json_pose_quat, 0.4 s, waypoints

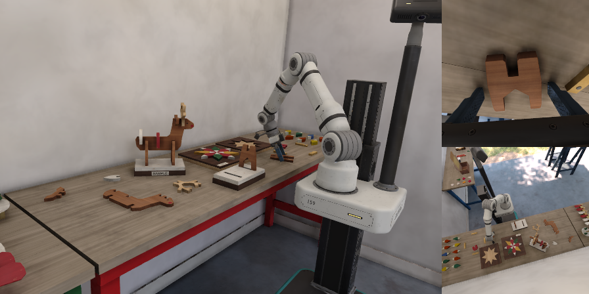R -245 -380 16, -19 42 -89, -92 -39 1, 97. Base. Camera 1272 358 490, -77 -58 -26, -61 79 5
{"arm": {"position": [-0.245, -0.380, 0.016], "rotation": [0.127, -0.811, 0.535, 0.198], "gripper": 0.097}, "base": [0.000, 0.000, 0.000]}

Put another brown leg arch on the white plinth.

{"arm": {"position": [-0.246, -0.380, 0.014], "rotation": [0.130, -0.810, 0.537, 0.197], "gripper": 0.057}, "base": [0.000, 0.000, 0.001]}
